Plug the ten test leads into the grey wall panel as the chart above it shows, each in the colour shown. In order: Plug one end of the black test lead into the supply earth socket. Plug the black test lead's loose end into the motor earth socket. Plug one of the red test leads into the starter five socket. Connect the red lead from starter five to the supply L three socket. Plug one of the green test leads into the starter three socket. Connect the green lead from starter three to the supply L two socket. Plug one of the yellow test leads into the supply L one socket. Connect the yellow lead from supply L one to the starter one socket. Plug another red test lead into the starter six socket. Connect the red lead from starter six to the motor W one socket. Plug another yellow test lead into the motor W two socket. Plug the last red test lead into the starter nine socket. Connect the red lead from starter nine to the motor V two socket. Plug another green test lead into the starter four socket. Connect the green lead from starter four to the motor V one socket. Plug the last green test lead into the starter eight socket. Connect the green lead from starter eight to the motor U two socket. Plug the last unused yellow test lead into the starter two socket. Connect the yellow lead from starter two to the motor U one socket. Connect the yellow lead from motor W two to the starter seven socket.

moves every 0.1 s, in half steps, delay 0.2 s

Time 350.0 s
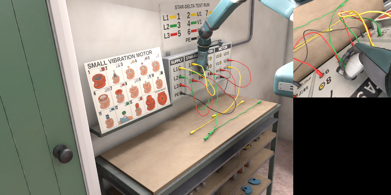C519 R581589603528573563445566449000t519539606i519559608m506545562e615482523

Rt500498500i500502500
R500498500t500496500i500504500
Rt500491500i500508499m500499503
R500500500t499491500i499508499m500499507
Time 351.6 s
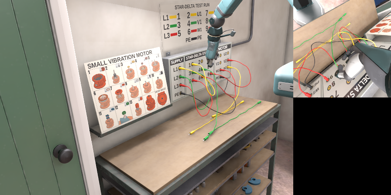C519 R591573578531573561437564456009t518530606i518565607m506544574e625459502

R489510420499544520500t500498501i500501501
R486510422498544522500
R487512420498544522500
R487512418496544524500
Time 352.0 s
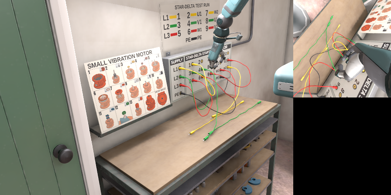C519 R590575560538578550418553479010t518529606i518565608m506544574e628454493

R485518419494542523500
R482526422493542525500
R480536428493542527500
R477546432491540526500
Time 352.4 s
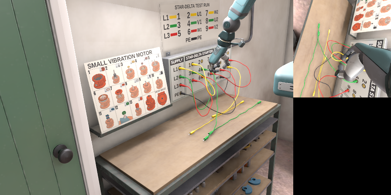C519 R588579543537586535407537505010t518529607i518565608m506544575e629451486

R475556433489538526500
R472566436488538528500
R468578442486538529500
R465586447486538529500
